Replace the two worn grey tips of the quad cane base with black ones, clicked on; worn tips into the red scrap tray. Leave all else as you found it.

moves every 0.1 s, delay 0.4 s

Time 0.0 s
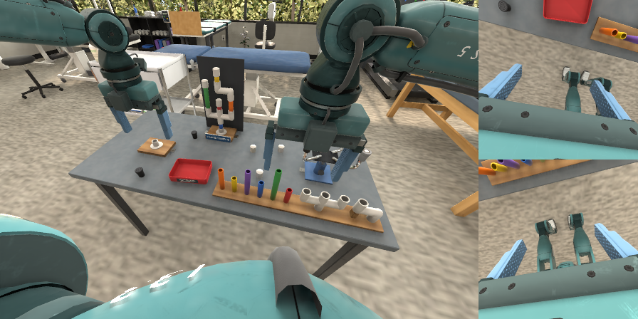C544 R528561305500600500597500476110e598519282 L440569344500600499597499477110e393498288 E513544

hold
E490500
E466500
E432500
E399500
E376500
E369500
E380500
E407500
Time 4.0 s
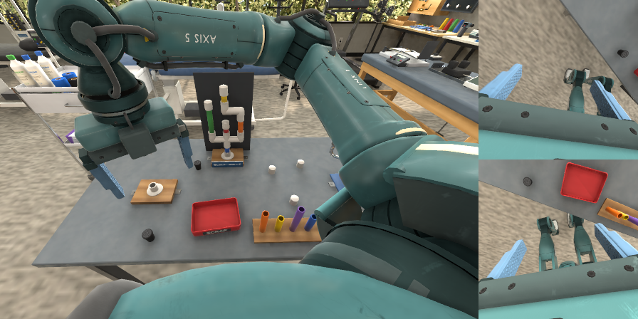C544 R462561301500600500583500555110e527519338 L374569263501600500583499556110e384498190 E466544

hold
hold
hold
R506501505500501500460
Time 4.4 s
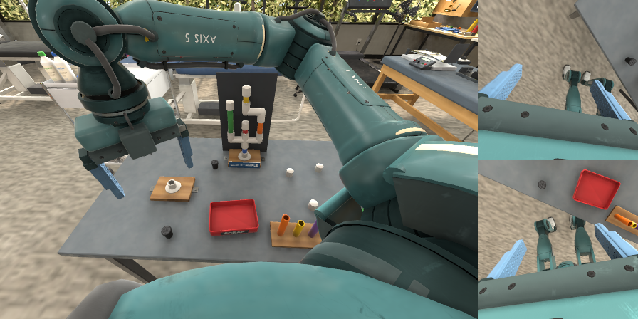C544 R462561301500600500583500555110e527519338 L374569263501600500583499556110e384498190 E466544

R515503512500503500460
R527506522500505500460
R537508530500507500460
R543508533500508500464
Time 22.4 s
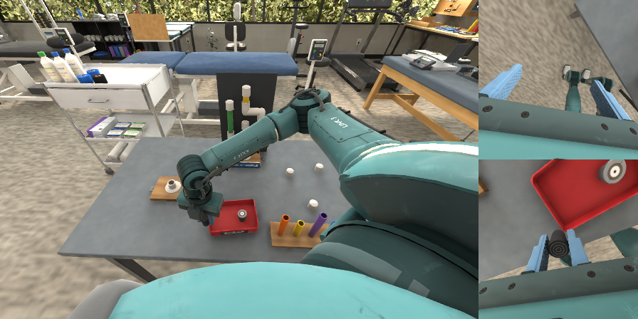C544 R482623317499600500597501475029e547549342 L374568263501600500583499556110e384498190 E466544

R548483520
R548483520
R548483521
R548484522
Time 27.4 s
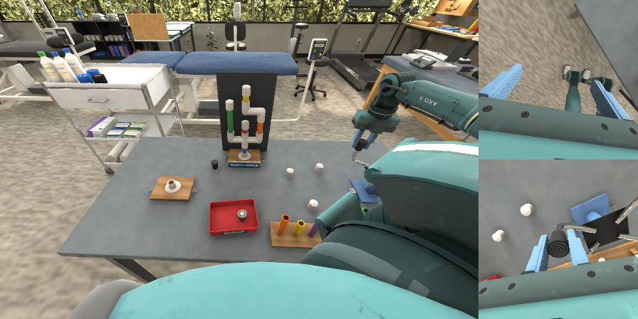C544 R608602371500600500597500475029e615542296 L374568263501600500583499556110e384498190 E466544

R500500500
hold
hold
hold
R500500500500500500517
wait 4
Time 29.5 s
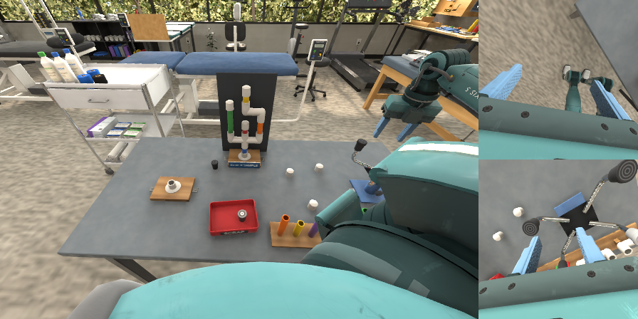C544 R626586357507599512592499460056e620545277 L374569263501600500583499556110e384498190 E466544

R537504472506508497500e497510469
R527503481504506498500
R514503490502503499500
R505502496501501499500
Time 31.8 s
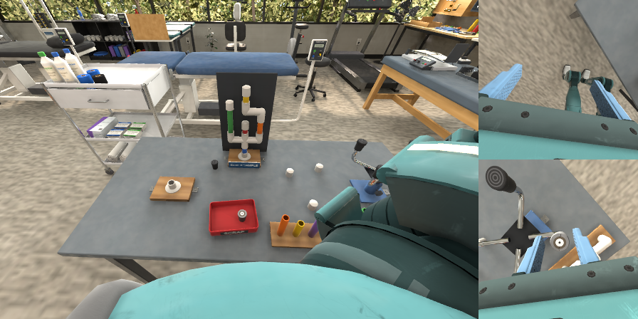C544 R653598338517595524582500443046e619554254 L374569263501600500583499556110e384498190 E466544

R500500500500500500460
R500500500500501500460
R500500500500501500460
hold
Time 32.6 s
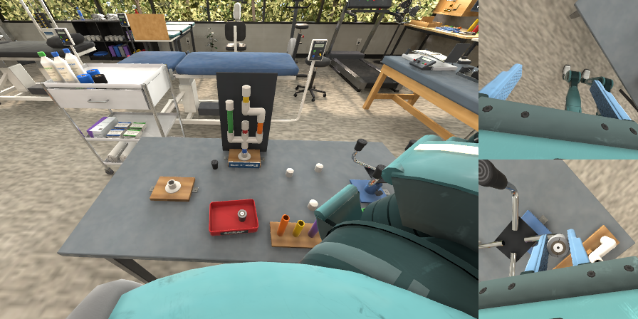C544 R653601337517595524582500442029e619554253 L374568263501600500583499556110e384498190 E466544

R500491501
R500484501
R500477501
R500473500
R500474500501499500509e501495502
R500482500
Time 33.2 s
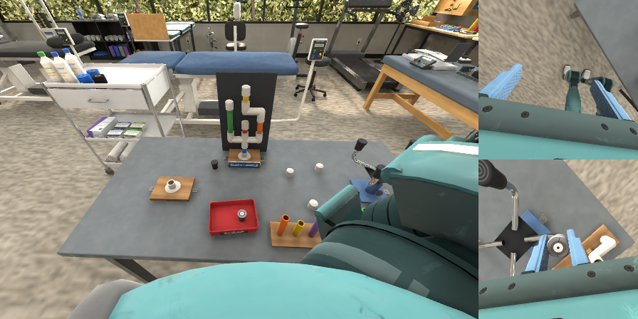C544 R652600337517596523582500442029e619553253 L374568263501600500583500556110e383498190 E466544

R500487501
R500493500
R500497500
hold
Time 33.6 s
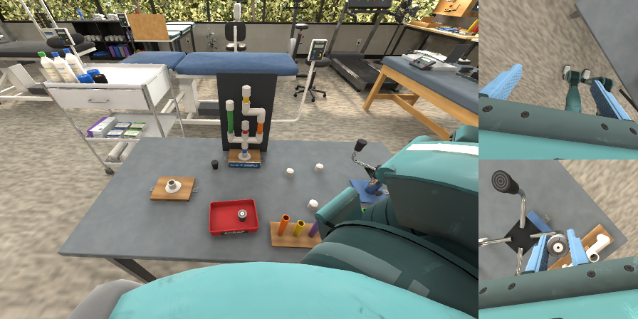C544 R653590338517595525582501443030e620551254 L374569263501600500583499556110e384498190 E466544

hold
R494495503499500500500
R486491506
R471493512498500501500e501499508
R457498516e501501511
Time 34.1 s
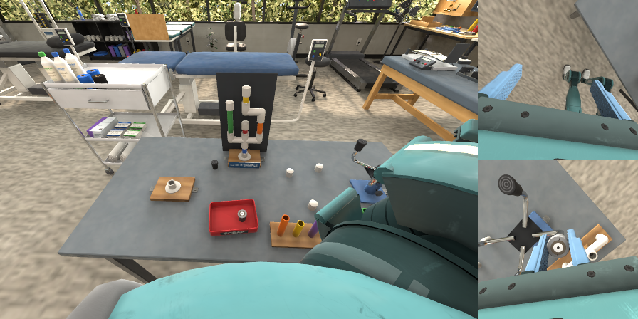C544 R652588338517596524582500443030e620550254 L374569263501600500583499556110e384498190 E466544

R448503519498500502500e501500515
R445507517497500502500e501500517
R445510515497500502500
R445511512498500502500
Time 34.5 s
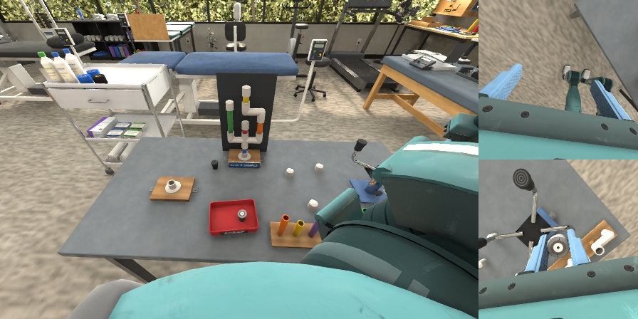C544 R639586343516596522582500443030e620549257 L374569263501600500583499556110e384498190 E466544

R444512510498500502500
R444513508498500502500e499500524
R444514506497500502500e498501527
R444514505497500502500e497499529
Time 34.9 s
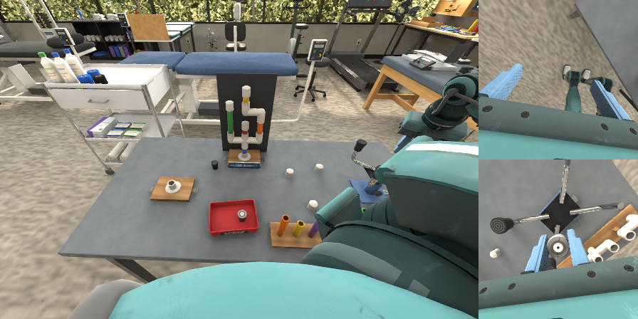C544 R616590349514597519582500442030e621549265 L374569263501600500583499556110e384498191 E466544

R443514503498500502500e496495530
R444515501498500503500e494496531
R444515499498500503500e493495532
R444515497497500502500e490492537
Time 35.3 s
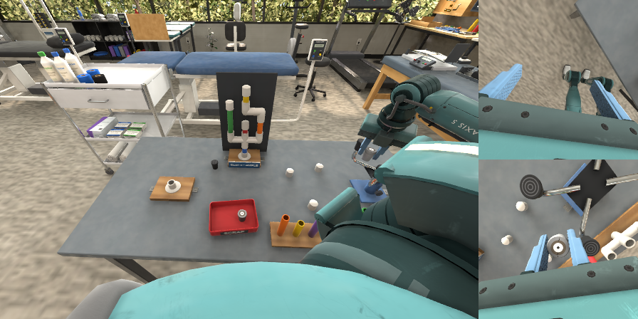C544 R592596352512598515582499442030e620547276 L374568263501600500583499556110e384498190 E466544

R444516495497499502500e487494538
R444516494498499502500
R445516493498500502500
R445517490497500502500
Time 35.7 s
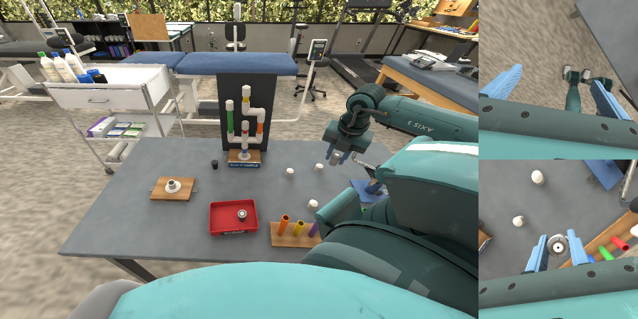C544 R569602352509599512582499442030e617545290 L374568263501600500583499556110e384498190 E466544

R446515488498500502500
R446516486498500502500
R446516485498500502500
R447516484497500502500
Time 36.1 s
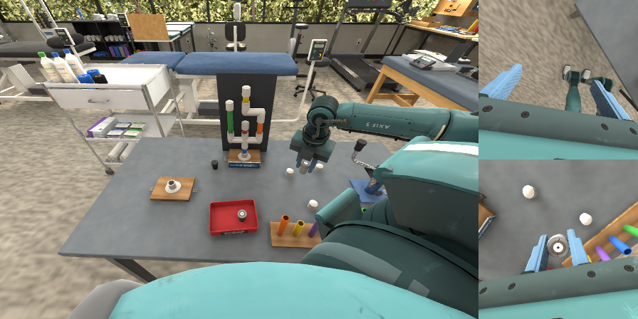C544 R545609349507599509582499443030e609541307 L374569263501600500583499556110e384498190 E466544

R448515482497500502500
R448515480498500503500e453501533
R448516478498500503500e450501528
R449515477498500502500
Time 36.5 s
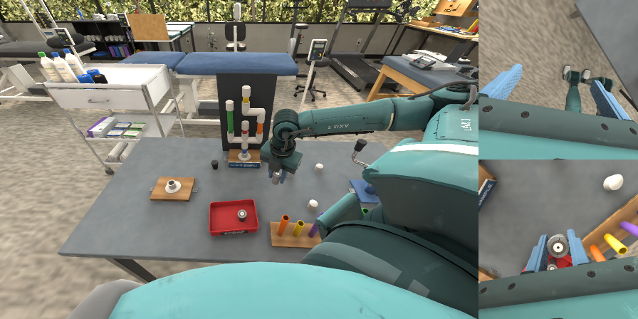C544 R523616342505600505582499443030e593539325 L374569263501600500583499556110e384498190 E466544

R451515475497500502500
R455514474498500502500
R466511479498500502500
R478507485
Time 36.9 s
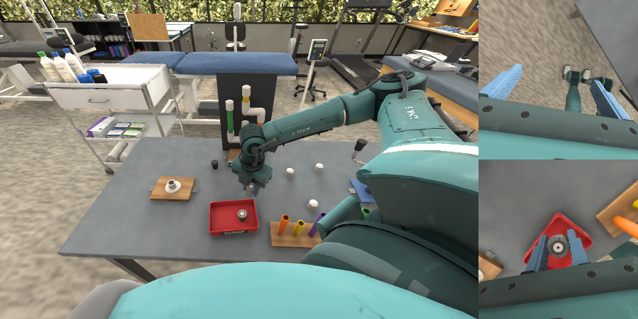C544 R501622333502600502582499443030e573540337 L374569263501600500583499556110e384498190 E466544

R490503493
hold
hold
hold
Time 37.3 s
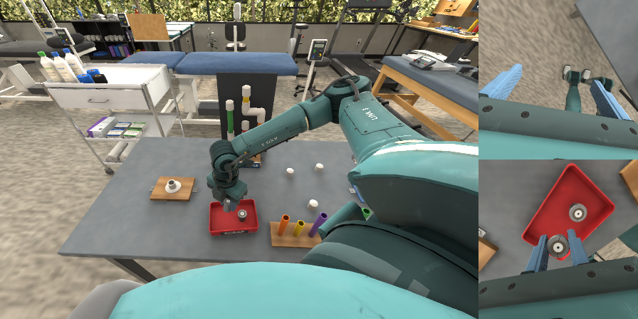C544 R488627325500600500582500442030e557544341 L374569263501600500583499556110e384498190 E466544

hold
R499507500
R499515500
R500523499
R500526500
R500525500e494509500
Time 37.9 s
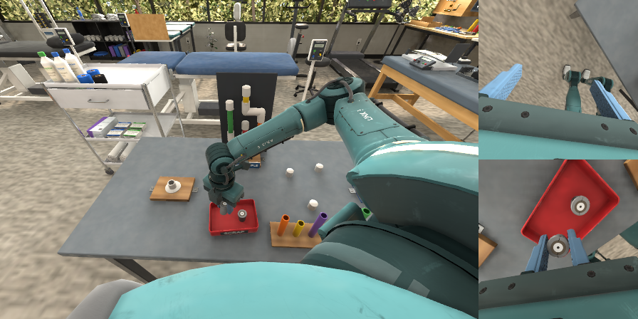C544 R488627325500600500582500443030e556545342 L374569263501600500583499556110e384498190 E466544

R500520500
R500510500
R500503500
hold
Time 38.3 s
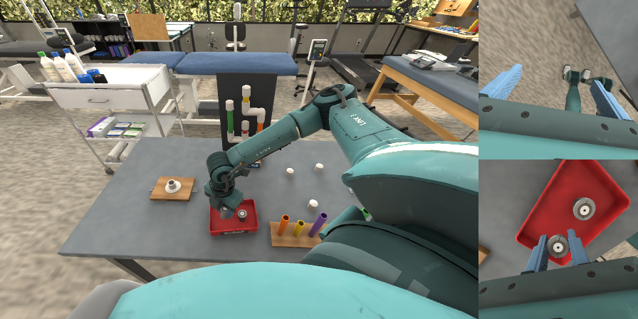C544 R488637325500600500582500443030e553550341 L374569263501600500583499556110e384498190 E466544

hold
hold
R500500500500500500510
hold
hold
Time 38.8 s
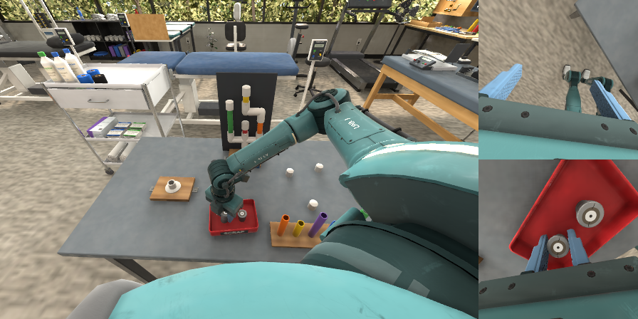C544 R488640325500600500582500443030e552551341 L374568263501600500583499556110e384498190 E466544

hold
R500499500
R500492500
R500483501500500500516
R499470506501500499500
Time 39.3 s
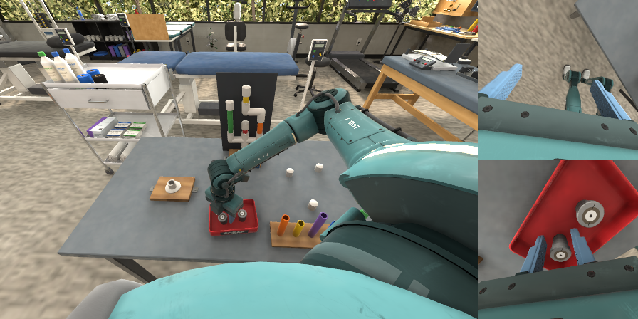C544 R488640325500600500582500443040e552551341 L374568263501600500583499556110e384498190 E466544

R497462514502500498500
R493469530504500497500
R491484546505500497500
R489496554506500496500
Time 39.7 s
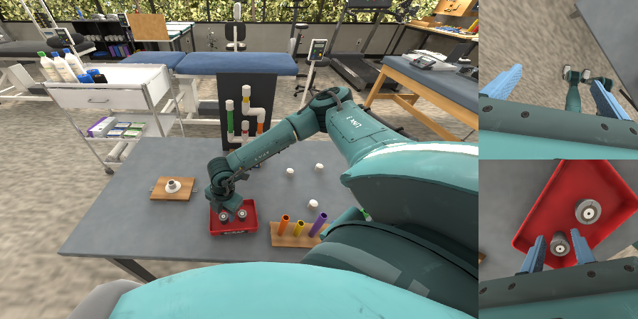C544 R488636325500600500582500443050e554548342 L374568263501600500583499556110e384498190 E466544

R488500556506500496500e480495502
R488503556506500496500
R488504556507500496500
R489506555507500496500
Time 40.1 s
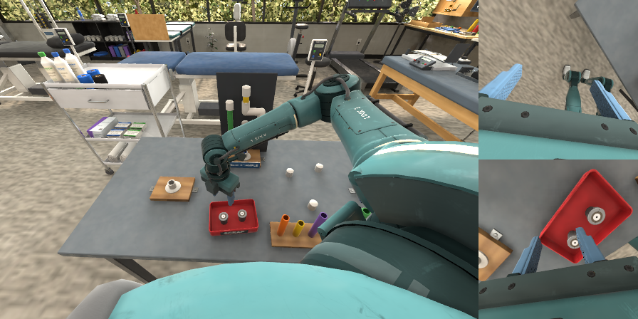C544 R485625342505600507582500442056e552543342 L374568263501600500583499556110e384498190 E466544

R488507555506500496500
R489507555506500496500
R489507551506499496500
R492506539505499497500
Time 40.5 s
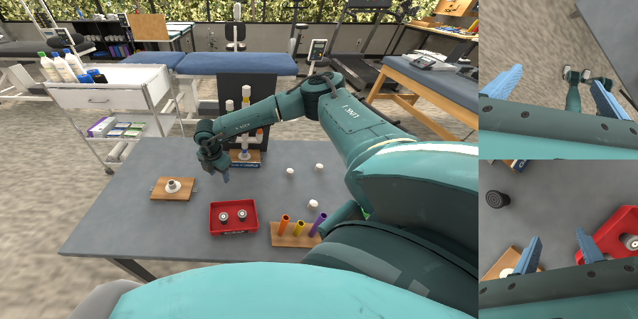C544 R480626365511598515582500442056e541543343 L374569263501600500583499556110e384498190 E466544

R494504525504500499500
R497502513503500500500
hold
hold
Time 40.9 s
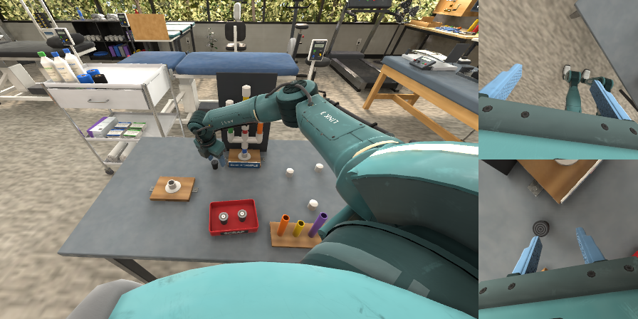C544 R476629384516596521582499443056e528548341 L374569263501600500583499556110e384498190 E466544

hold
R499506501
R497514501500500500490
R497522500
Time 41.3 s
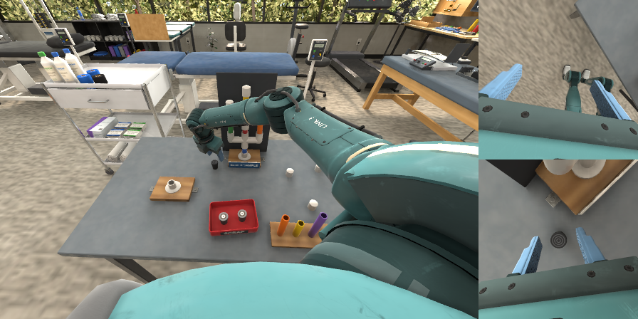C544 R475629389517596524582500442056e526549340 L374569263501600500583499556110e384498190 E466544

R498526500
R500524501
R500518500
R500509500
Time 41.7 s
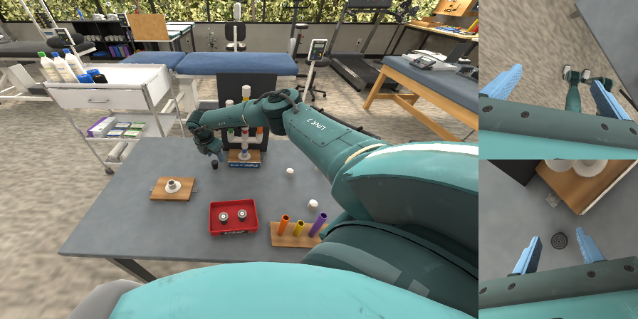C544 R474633389517596524582500443047e523552339 L374569263501600500583499556110e384498190 E466544

hold
hold
R500500500500500500482
hold
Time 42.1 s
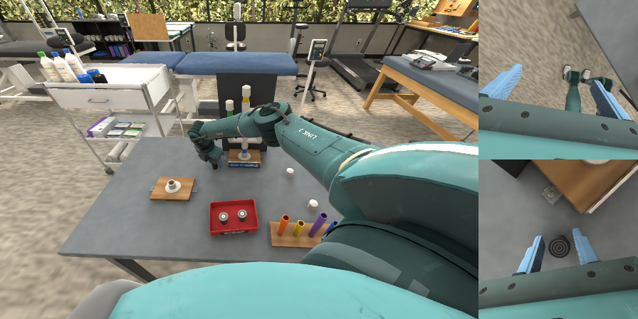C544 R474642389517596524582500442046e521557337 L374569263501600500583499556110e384498190 E466544

hold
hold
R500499500
R500492500
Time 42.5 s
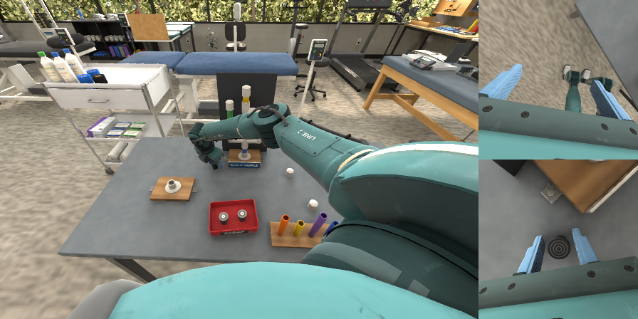C544 R474642389517596524582500443036e521557337 L374569263501600500583499556110e384498190 E466544

R502482499
R513473493
R527468486
R539469481
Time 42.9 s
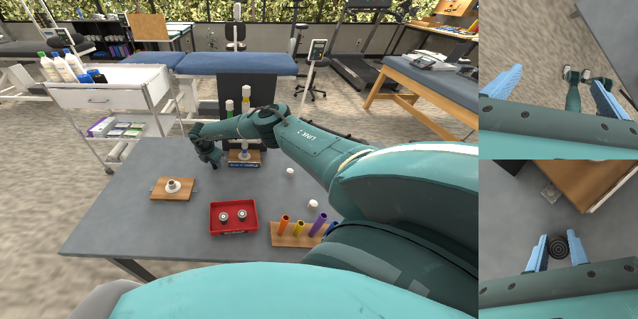C544 R474641389517596524582500443029e521557337 L374569263501600500583499556110e384498190 E466544

R544473478
R548476477
R548477478e554479496 Le500500501
R549478479
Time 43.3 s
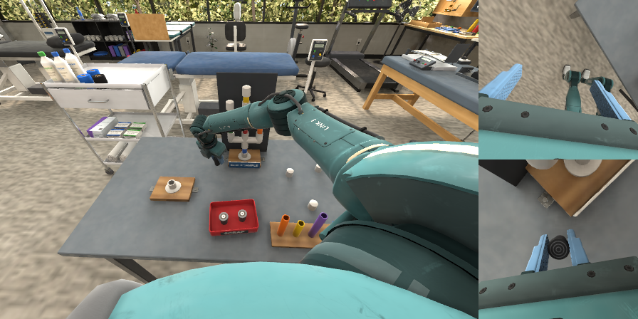C544 R483629384516595525582501443029e537546342 L374569263501600500583499556110e384498190 E466544

R550478479
R551479480
R551480480
R550481481
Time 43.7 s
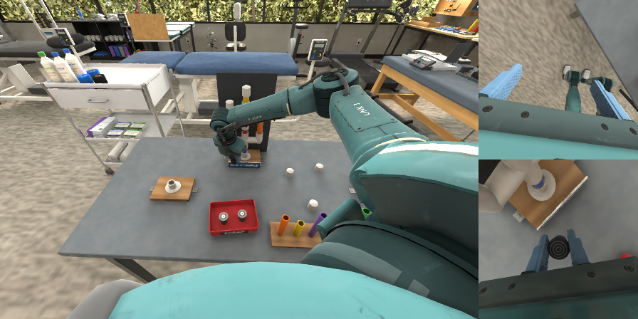C544 R503619375516596525582501443029e560538341 L374569263501600500583499556110e384498190 E466544

R551481482
R552480483
R551481483
R551482483
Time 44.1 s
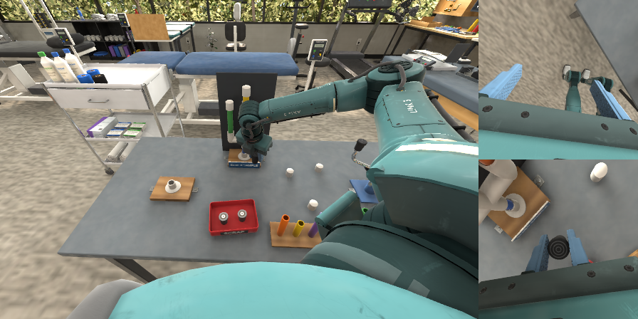C544 R521611368516596525582501443029e583536332 L374569263501600500583499556110e384498190 E466544

R552482484
R553482485
R553483485e528522447
R553483486e522525447
